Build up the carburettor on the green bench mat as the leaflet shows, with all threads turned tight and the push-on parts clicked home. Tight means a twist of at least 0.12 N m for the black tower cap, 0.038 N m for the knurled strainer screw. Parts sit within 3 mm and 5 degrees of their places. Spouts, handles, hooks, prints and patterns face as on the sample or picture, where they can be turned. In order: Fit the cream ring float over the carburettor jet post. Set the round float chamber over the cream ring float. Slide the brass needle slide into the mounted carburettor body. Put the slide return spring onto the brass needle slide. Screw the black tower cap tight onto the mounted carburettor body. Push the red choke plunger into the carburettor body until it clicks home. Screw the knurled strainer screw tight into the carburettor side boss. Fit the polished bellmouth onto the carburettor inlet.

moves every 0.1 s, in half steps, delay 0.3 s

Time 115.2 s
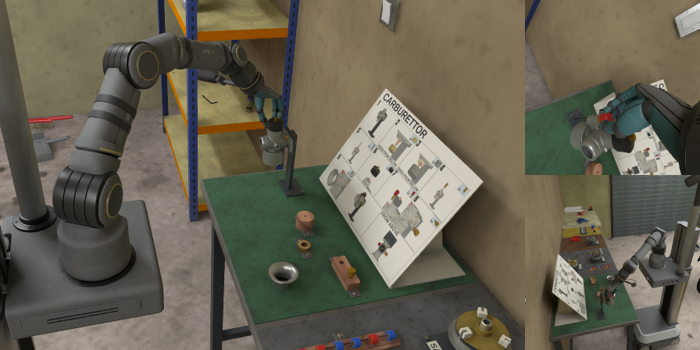C534 R516676569515597480582499557011t513526604i520550605m506550605e444611500

hold
Rt500507498i500497499m499496499
Rt500502500i500499500m500499500
R501498499t500499500i500501500m500501500
R501496499t500499500i500501500
R501488499t500498500i500502500m500502500
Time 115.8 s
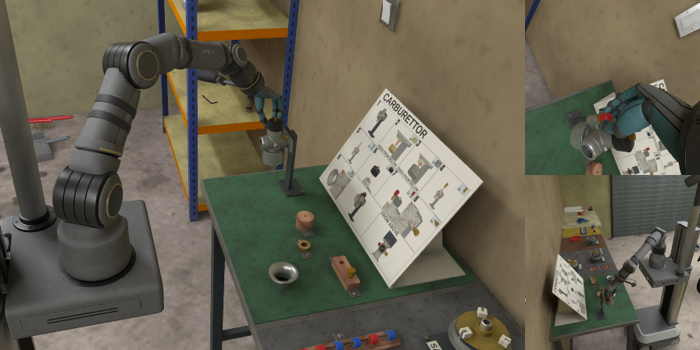C534 R516676569515597480582499557011t513526604i520550605m505550605e443611500

R503480497t500498500i500503500m500503500
R507474501t500496500i500504500m500504500
R513476504t500497500i500506500m500505500
R519486510t500499500m500504500
R523496511
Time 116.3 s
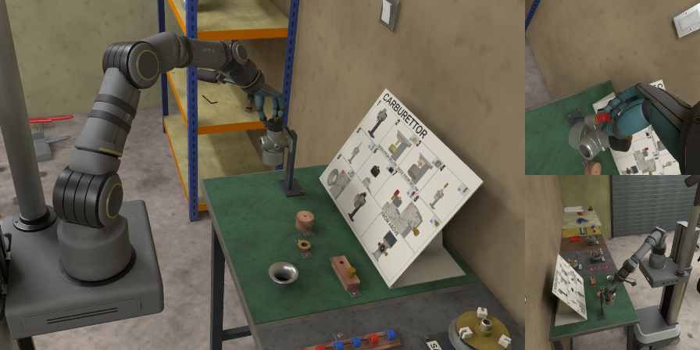C534 R516674569515597480582499557017t513523604i520553605m506553605e444611500

R517504508
R511508503t500500501
R504512499
R501516499t500499500
R501522499
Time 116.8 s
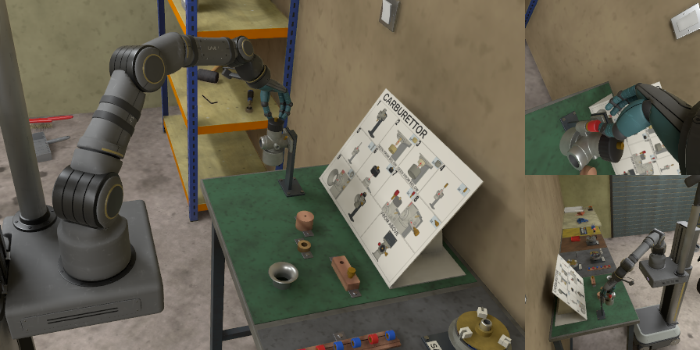C534 R520673571515597480582499557024t513521604i520558605m506558605e446613501

R503524497
R504524496
Rt503498501
hold
Rt504498502
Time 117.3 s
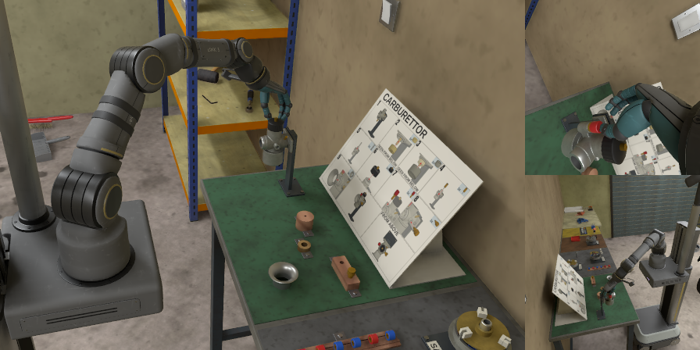C534 R519674571515597480582499557023t510522603i520558605m506558605e447614501

R507522496500500500500t505497502
R507520496
R507512496t506497502
R504500496t506497502
R501490499
R499480501t505497501
R497480503t504496501
Rt499500500
